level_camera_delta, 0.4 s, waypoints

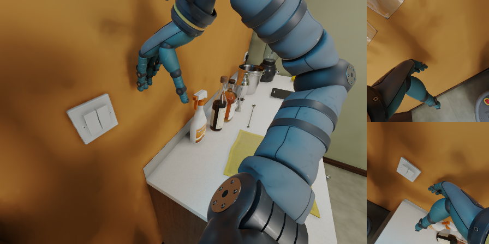R -48 145 302, 0 100 0, -85 0 52, 96, tips 15 -12 123, 21 106 124, 4 106 125, -13 107 122, -28 104 102. L -293 657 -126, 0 100 0, 85 0 -52, 96, tips 15 12 123, 21 -106 124, 4 -106 125, -13 -107 122, -28 -104 102. Camera 1454, 0 61 79, 100 0 0

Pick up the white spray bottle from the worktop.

R503486516493511518499t500503501i500499500m500498500r500498500l500499501 L500500500500500500500
